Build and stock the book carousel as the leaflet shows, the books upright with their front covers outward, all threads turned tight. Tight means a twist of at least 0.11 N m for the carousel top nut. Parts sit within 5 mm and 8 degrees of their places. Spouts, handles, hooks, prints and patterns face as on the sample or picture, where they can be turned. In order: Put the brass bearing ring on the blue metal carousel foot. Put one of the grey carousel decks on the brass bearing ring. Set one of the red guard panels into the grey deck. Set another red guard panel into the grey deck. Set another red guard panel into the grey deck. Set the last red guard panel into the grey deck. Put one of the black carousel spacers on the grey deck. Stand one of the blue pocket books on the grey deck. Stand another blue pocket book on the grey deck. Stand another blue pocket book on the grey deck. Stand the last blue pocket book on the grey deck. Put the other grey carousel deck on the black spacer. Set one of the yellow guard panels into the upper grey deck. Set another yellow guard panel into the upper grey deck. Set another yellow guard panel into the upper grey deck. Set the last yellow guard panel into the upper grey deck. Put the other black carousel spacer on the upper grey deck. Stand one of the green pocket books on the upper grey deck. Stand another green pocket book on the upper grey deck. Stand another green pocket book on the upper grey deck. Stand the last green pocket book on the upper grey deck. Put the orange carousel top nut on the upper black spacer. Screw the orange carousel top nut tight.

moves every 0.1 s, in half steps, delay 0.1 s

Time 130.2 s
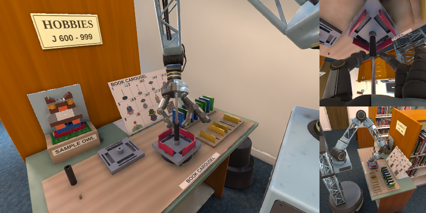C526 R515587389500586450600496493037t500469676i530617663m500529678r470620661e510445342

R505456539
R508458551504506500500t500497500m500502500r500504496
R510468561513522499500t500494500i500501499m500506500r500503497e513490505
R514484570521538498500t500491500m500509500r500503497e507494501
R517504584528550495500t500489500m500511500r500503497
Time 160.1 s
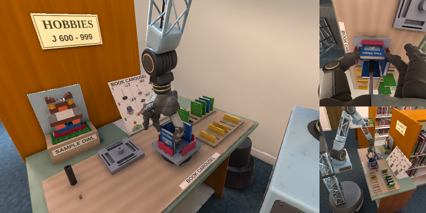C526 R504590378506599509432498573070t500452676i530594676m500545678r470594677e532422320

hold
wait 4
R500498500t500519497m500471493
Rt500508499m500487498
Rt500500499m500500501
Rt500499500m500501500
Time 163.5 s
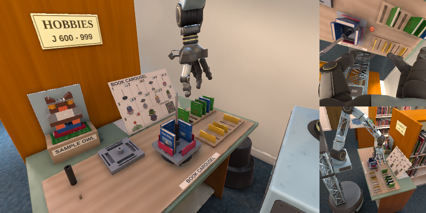C526 R537558414509599494562499579087t500443676i530625657m500552678r470625657e540418325

R548536591503574501500
R548538591503574501500
R549538592503574501500
R547538593504574500500e461568594
R547538593504574500500e468570591
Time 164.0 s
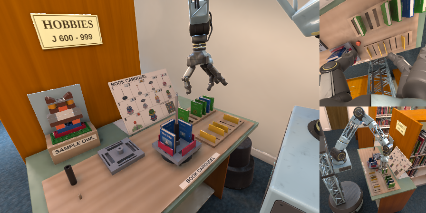C526 R549568438503599490597499523088t500443676i530625657m500554678r470625657e524433348

R548536591504572500500e477570592
R549536592503574501500e488568591
R549536592503574501500e494570591
R548536591504574498500
R544540586504570498500
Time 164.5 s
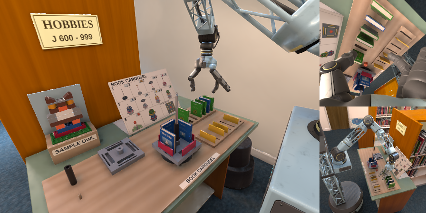C526 R562578462497600492591499458088t500443676i530625657m500554678r470625657e519452373

R537546575504562498500
R527548554502544499500
R514544529503524501500
R504526509
R501510502502502499500
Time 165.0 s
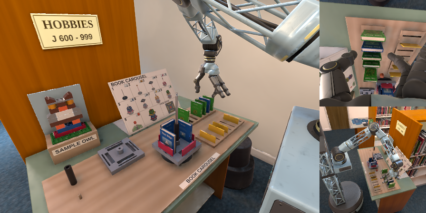C526 R569589476495600495566500425088t500443676i530625657m500554678r470625657e520467389

R500500500502500499500
hold
R499500498
R500510496e494510500
R501522493
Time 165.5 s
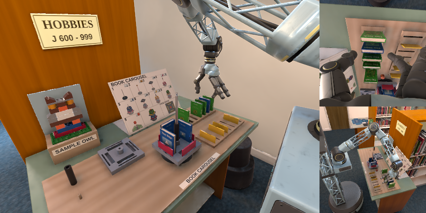C526 R569590476495600496566500425088t500443676i530625657m500554678r470625657e520468390

R504530494
R502530495t500502500m500498500
R503528497t500505500m500495500
R502526499t500509500m500491500
R502518499t500511500m500489500
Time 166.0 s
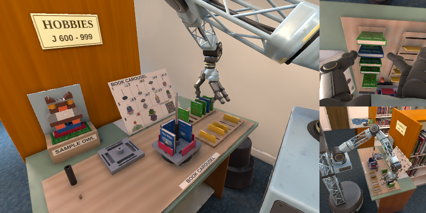C526 R570597475495600496566500425083t500445676i530625657m500551678r470625657e519471391

Rt500501500m500498500
Rt500505500i500498502m500492499r500498502
Rt500512499i500494505m500481497r500494505
Rt500519497i500492507m500472494r500491508
Ri500492506r500492507
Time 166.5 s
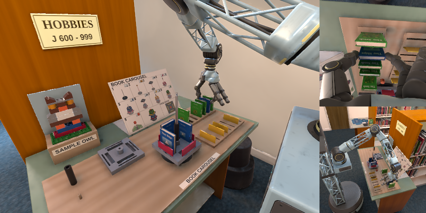C526 R570599475495600496566500425071t500450676i530622660m500544677r470621660e519472392

R500496500t500523496i500492506m500470493r500492506
R500482500i500492506r500492506
R500462500i500492505r500494504
R503442497500498500500i500492505r500498501e500470478
R507426491501492497500i500492505e499462470
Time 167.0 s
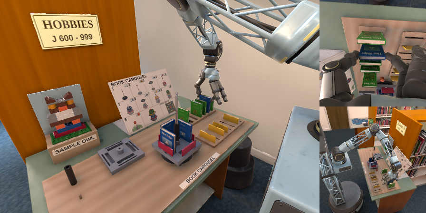C526 R570594475495600496566500425070t500451675i530609669m500544677r470607671e520470391

R511412480505476496500i500492505e503444455
R513402469507462495500e508428441
R512404456507446495500e514416429
R506412446507432495500e521408420
R496430439507422495500e528410415
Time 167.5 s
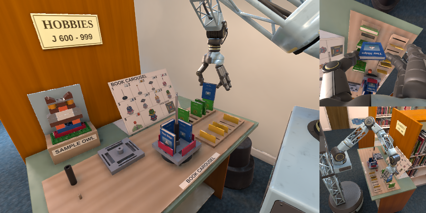C526 R572571468499600500586501449070t500451675i530600675m500544677r470603673e521454378

R486444434506420498500e535416416
R478460436502420499500
R474470437502420499500
R470478437500420500500
R464482435500420500500
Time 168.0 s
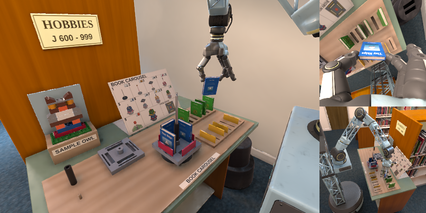C526 R569559453500600504599500511070t500451675i530600675m500544677r470603673e531432357

R463484435500420500500e554446441
R463484435500420500500e554452443
R463484437497420499500
R463484437497420499500
R461484436498420501500
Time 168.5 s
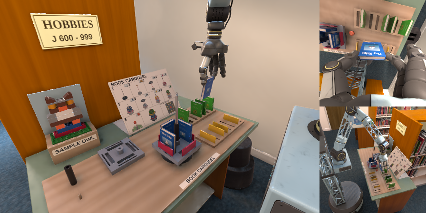C526 R558555435498600502561499579070t500451675i530600675m500544677r470603673e546418341

R461484436498420501500
R462482434500420500500
R463482435500422500500
R466480432500422500500
R466480432497420499500
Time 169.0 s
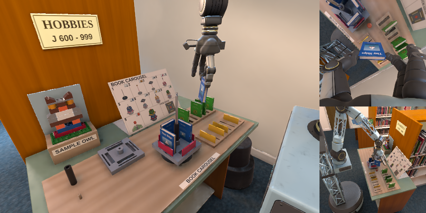C526 R548550418498600501494499600070t500451675i530600675m500544677r470603673e566408330

R467478429497420499500
R470478428498420501500
R471478425498422501500
R474480426498422501500
R473488429500420500500
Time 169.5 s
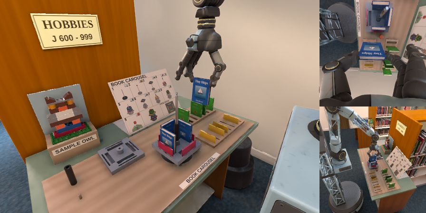C526 R540545401498600499434499575070t500451675i530600675m500544677r470603673e587404323

R474496433500420500500
R475508439499420498500
R473518446499422498500
R470536454502422499500
R470552463503422501500
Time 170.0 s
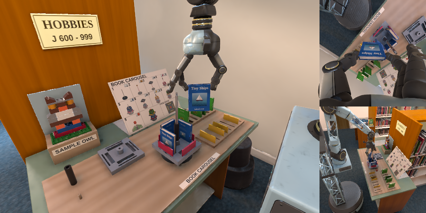C526 R533546384501600499401501513070t500451675i530600675m500544677r470603673e597403321

R472566473503426503500
R471574482506430504500
R476580488506438504500e402514497
R475586493504446505500
R480584498504456505500
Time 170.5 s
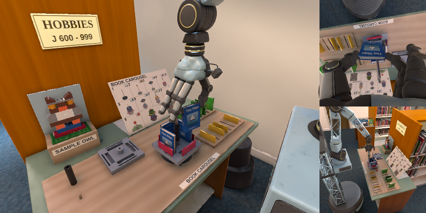C526 R526565377498600504416501446070t500451675i530600675m500544677r470603673e578405320

R487568501504470505500
R496546502502484504500
R500522500
hold
R500498500
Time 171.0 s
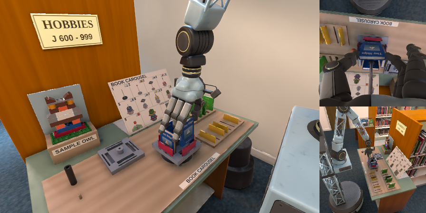C526 R523578377496600505427501431070t500451675i530600675m500544677r470603673e560409325

hold
hold
hold
R500500500
R498506501501500502500
R498510501502502504500
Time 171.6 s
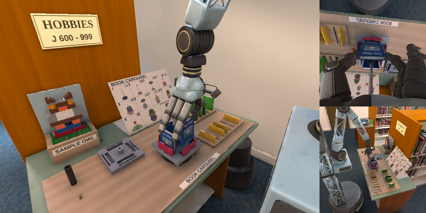C526 R523578377496600505427500431070t500451675i530600675m500544677r470603673e561409325

R498512501502502506500
R500510500
R500510500
R500510500
R500512500
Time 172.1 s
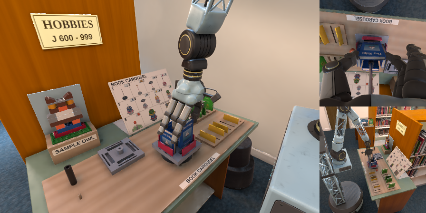C526 R523581377493600507427499432070t500451675i530600675m500544677r470603673e559410327

R500512500499500503500
R500512500
R501510502
R500510500
R500510500
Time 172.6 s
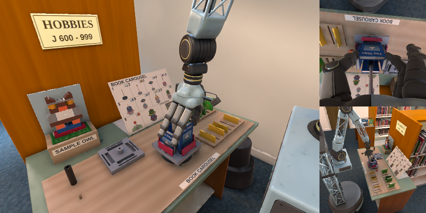C526 R523584378492599506427498432070t500451675i530600675m500544677r470603673e557411330

R500512500
R500512500
R500512500
R500510500
R501510502
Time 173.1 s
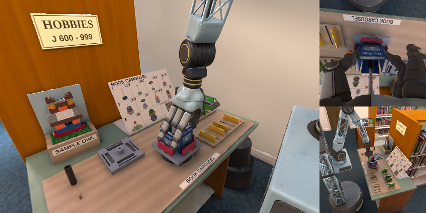C526 R523587377492600506427498432070t500451675i530600675m500544677r470603673e555412332

R500500500
hold
hold
hold
hold
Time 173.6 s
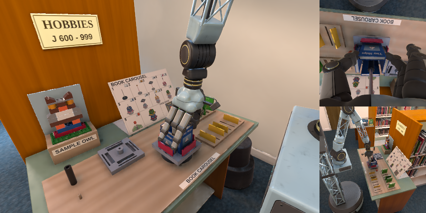C526 R523587378492599506427498432070t500451675i530600675m500544677r470603673e555413333

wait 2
R500496500
R500492500
R500492500
R503494501
R503500501
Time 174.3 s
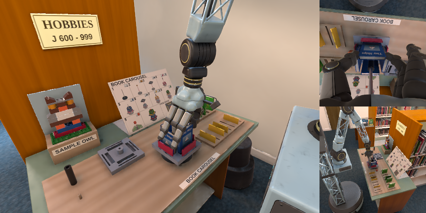C526 R523586377492599506427498432070t500451675i530600675m500544678r470603673e555412332

R502504499503500501500
R502508499
R502510499
R502512499
R500510500
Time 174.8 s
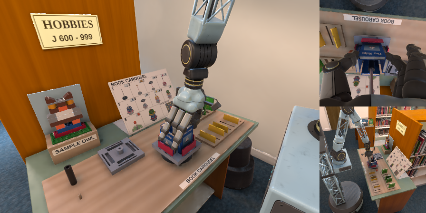C526 R523587378491599507427499432070t500451675i530600675m500544677r470603673e555412333

R500498500
hold
hold
hold
hold
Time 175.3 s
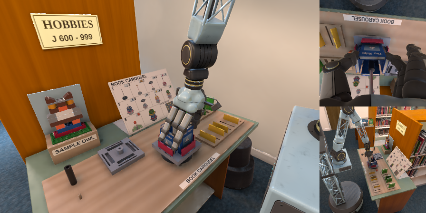C526 R523587377491599507427499432070t500452675i530600675m500544677r470603673e555412333

hold
hold
hold
R500498500
R500494500
R500494500
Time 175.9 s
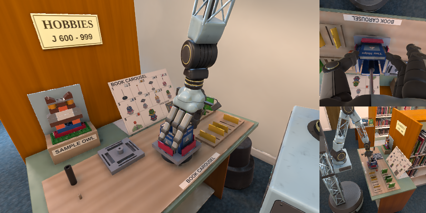C526 R523587377491599507427499432070t500452675i530600675m500544678r470603673e555412333

R500498500500502500500
R500504500
R500508500
R500510500
R500510500
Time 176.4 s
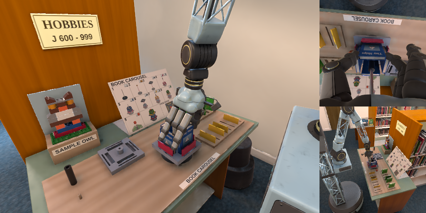C526 R523587378491599507426499433070t500452675i530600675m500544678r470603673e555412333

R500510500
R500510500
R500510500
R500510500
R500508500
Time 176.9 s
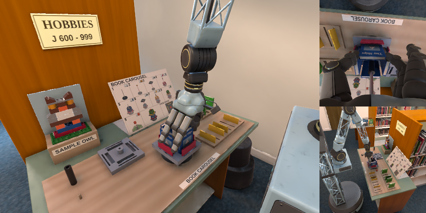C526 R523590378492599507426499433070t500452675i530600675m500544678r470603673e553414336

hold
R500500500
R500500500
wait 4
Rt500519497m500472494
R501498502t500509499m500487498r500502499
Rt500499500m500500501r500501500
